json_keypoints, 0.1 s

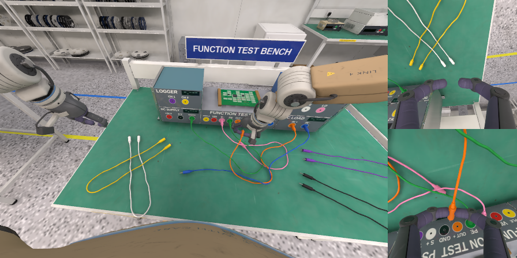R 474 -167 921, 30 10 -95, 22 96 17, 6, tips 0 -12 130, 0 10 130. L 367 373 1043, 29 -3 -96, 10 99 0, 19, tips 0 18 130, 0 -17 130. Base. Camera 97 9 1384, 64 6 -77, 10 -99 0
{"right": {"points": [438.5, -178.4, 1035.0, 471.3, -179.5, 918.8, 477.1, -154.4, 923.2], "thumb": [0.0, -12.4, 129.8], "index": [0.0, 10.4, 129.7]}, "left": {"points": [332.2, 376.9, 1157.4, 368.9, 392.1, 1042.5, 365.0, 353.6, 1042.7], "thumb": [0.0, 18.2, 129.9], "index": [0.0, -17.0, 130.4]}, "base": [0.0, 0.0, 0.000]}

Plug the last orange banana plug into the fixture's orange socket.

{"right": {"points": [449.5, -195.8, 1022.6, 487.1, -178.5, 909.5, 487.1, -159.1, 914.3], "thumb": [0.0, 3.6, 118.8], "index": [0.0, -12.6, 113.7]}, "left": {"points": [332.2, 376.6, 1157.7, 368.9, 391.8, 1042.8, 365.0, 353.4, 1043.0], "thumb": [0.0, 17.9, 129.7], "index": [0.0, -17.3, 130.6]}, "base": [0.0, -0.1, 0.000]}
